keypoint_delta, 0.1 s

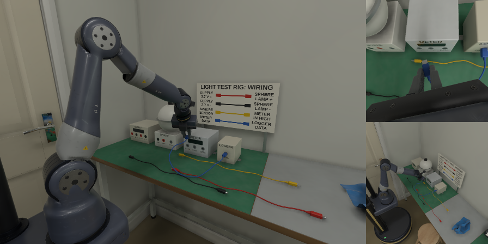R 15 269 799, 12 86 50, 97 0 -24, 16. Base. Camera 412, 0 24 97, 100 2 0

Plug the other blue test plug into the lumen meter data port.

R522511498534501493501501494 B500500500
